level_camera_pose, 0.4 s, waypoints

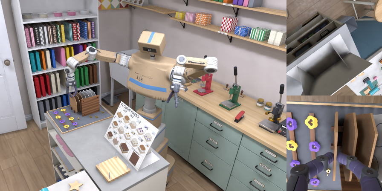R -540 1014 1812, 0 100 0, 80 0 60, 1, tips 0 -7 147, 0 10 147. L 237 844 1439, -16 91 -39, 17 -36 -92, 126, tips 0 96 131, 0 -96 133. Base. Camera 2031, 3 48 88, 100 -5 0
R365753703500600500580500560001t500500500i500500500 L559711610484591461517464408126t500500500i500500500 B500500500

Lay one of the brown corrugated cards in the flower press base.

R365753703500600500580500560000t500516491i500476487 L559711609484591461514463408126t500500499i500499499
